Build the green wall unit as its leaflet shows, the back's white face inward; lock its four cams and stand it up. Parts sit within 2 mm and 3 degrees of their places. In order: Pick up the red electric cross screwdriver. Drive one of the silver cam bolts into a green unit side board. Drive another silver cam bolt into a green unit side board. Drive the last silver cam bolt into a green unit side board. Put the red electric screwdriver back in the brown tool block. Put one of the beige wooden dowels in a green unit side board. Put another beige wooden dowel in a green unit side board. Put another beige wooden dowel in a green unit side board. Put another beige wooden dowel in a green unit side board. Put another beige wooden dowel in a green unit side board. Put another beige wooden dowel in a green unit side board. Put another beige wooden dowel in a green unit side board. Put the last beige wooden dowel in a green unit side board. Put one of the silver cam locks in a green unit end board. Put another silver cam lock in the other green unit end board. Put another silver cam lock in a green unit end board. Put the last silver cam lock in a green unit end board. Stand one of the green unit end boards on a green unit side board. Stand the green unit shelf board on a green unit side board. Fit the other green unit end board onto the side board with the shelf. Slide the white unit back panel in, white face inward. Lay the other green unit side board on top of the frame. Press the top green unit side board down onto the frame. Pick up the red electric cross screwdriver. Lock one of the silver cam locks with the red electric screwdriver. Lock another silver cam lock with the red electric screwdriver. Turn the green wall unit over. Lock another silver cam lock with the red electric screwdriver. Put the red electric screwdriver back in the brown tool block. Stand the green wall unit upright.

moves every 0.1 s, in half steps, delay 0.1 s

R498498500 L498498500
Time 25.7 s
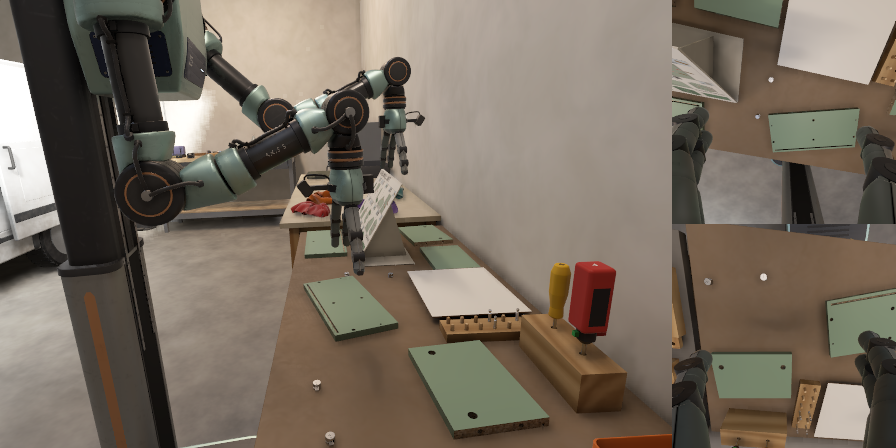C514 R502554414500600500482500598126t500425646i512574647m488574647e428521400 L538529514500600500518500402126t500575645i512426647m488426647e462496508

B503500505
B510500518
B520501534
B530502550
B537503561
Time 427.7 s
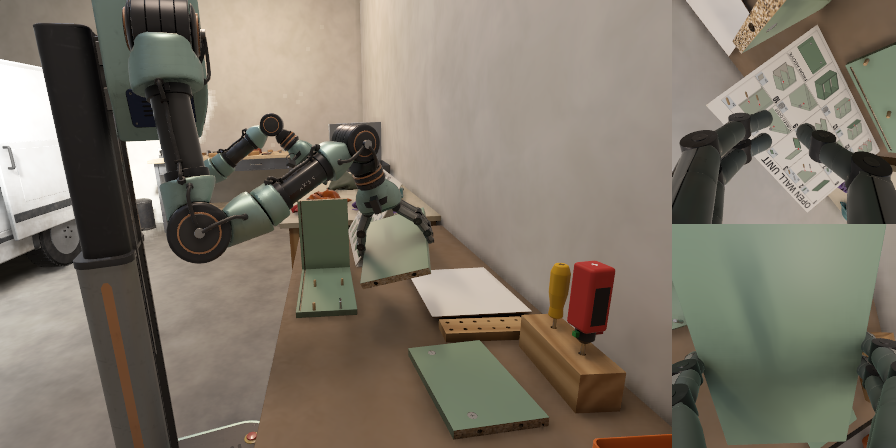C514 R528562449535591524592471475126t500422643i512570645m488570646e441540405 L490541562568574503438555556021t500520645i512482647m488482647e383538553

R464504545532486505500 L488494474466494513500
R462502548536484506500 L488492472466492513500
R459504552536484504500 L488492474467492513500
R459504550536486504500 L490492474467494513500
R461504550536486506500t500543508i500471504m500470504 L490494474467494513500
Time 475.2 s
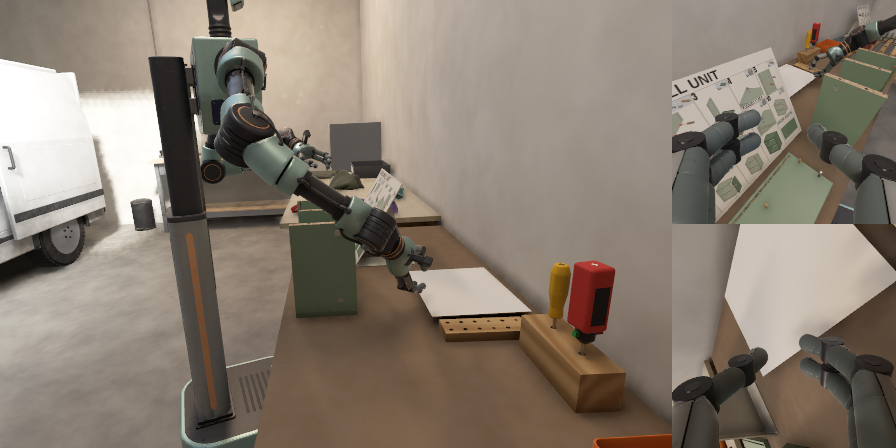C514 R546592471552568552455573449028t500477646i512521647m488522646e454503447 L484535609558538428422500437042t500530645i512471647m488471647e377538634

R496532479499512506500
R497520493500504502500
hold
hold
R498496502
hold
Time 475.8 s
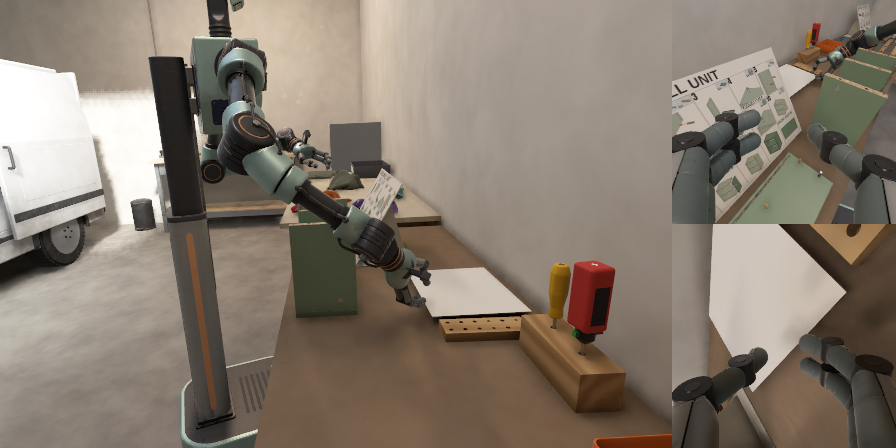C514 R546598467553570548448571453028t500477646i512521647m488522646e454507450 L485535610558538428422500437042t500530645i512471647m488471647e377538634

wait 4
R500496502
hold
hold
hold
R496510501500502500500
R494522501
R494526501500502500500
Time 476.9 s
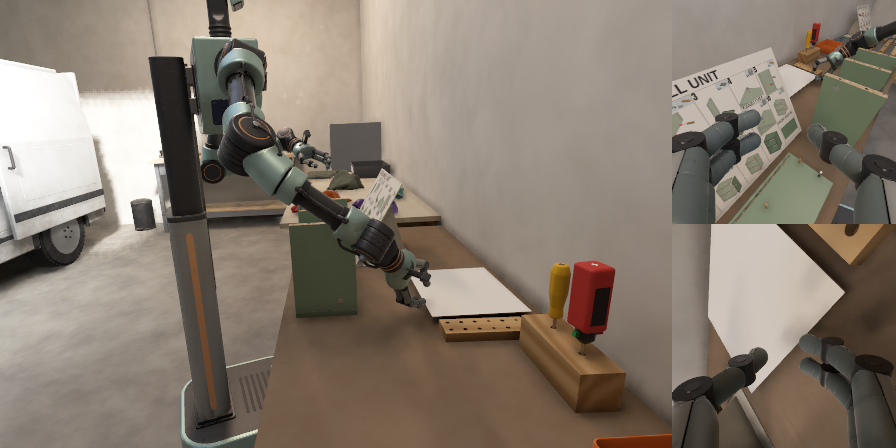C514 R546599467553570547447571453028t500477646i512521647m488522646e454508451 L485535609558538428422500437042t500530645i512471647m488471647e377538634

R496524499
R498520500
R498514502
R498506502
R500502502
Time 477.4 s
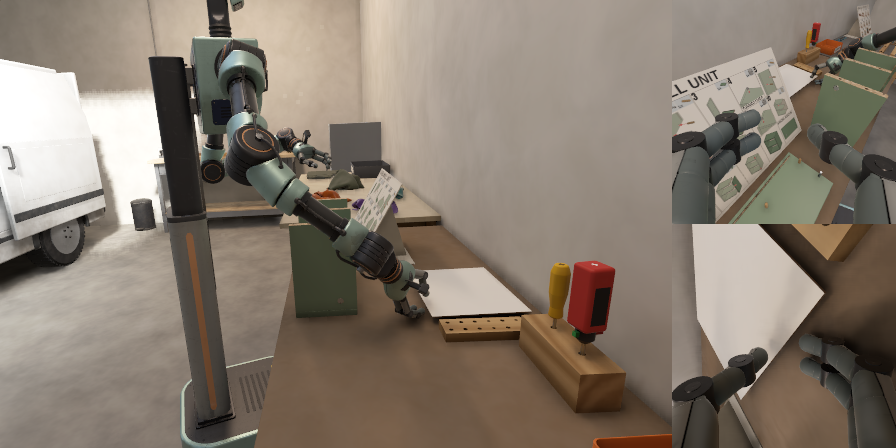C514 R545605467553570547447571454028t500477646i512521647m488522646e455513455 L485535610558538428422500437042t500530645i512471647m488471647e377538634

R506498509
R515498515
R518496520
R520496521
R518498520
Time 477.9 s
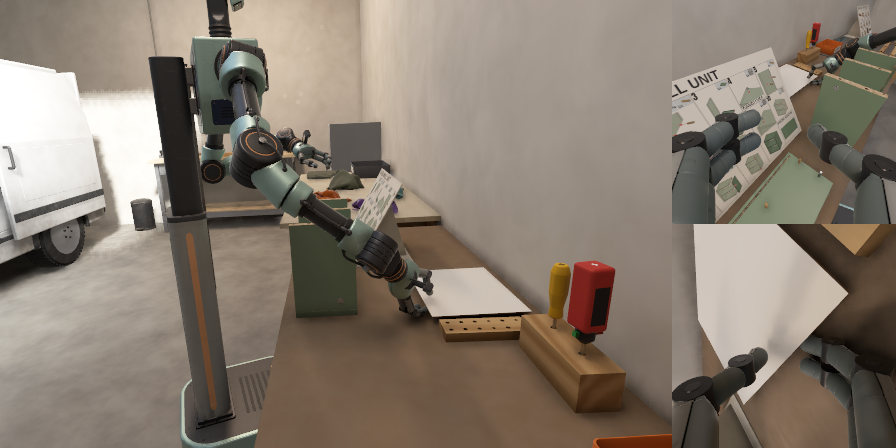C514 R549605470553570547447571454028t500477646i512522647m488522646e456515457 L485535610558538428422500437042t500530645i512471647m488471647e377538634

R519498518
R518498520
R518496520
R517496518
R515496515
